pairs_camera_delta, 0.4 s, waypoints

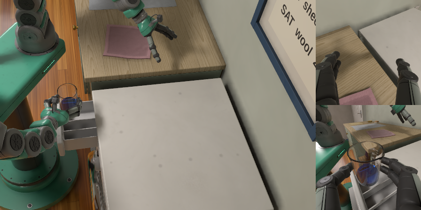R -326 -16 1362, 19 -51 84, 97 24 -8, 61, tips 0 -43 146, 12 36 147, -12 35 147. L 30 -235 1527, 62 68 40, -40 71 -58, 126, tips 0 75 146, 12 -74 147, -12 -74 147. Camera 2031, 9 -60 -79

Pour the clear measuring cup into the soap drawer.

R: position x=-6 y=-2 z=+1 rotation rx=+0.1 ry=-0.7 rz=-1.0 grip=-15 thumb thumb_x=+0 thumb_y=+24 thumb_z=-4 index index_x=+0 index_y=-19 index_z=-3 middle middle_x=+0 middle_y=-18 middle_z=-3 | L: position x=+0 y=+0 z=+0 thumb thumb_x=+0 thumb_y=+0 thumb_z=+0 index index_x=+0 index_y=+0 index_z=+0 middle middle_x=+0 middle_y=+0 middle_z=+0
